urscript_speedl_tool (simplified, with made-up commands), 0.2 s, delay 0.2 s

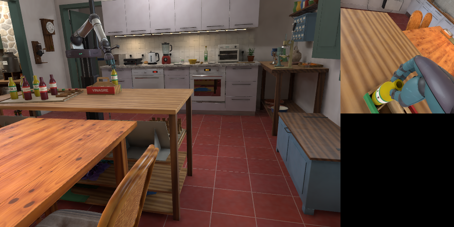R -492 153 2045, 15 99 2, 30 -2 -95, 15, tips 13 29 124, 23 56 125, 5 60 124, -10 43 56, -22 42 51. Base. Camera 1190, -1 27 96, 100 4 0

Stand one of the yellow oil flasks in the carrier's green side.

speedl(in_tool([-0.004, -0.002, 0.026, 0.00, 0.00, 0.00]), a=5)
rq_move(254)
set_thumb([0.003, 0.005, 0.000])
set_index([0.000, 0.000, 0.000])
set_middle([0.001, 0.004, 0.005])
set_ring([0.000, 0.000, 0.000])
set_little([0.000, 0.000, 0.000])
set_base([0.000, 0.000, 0.00])
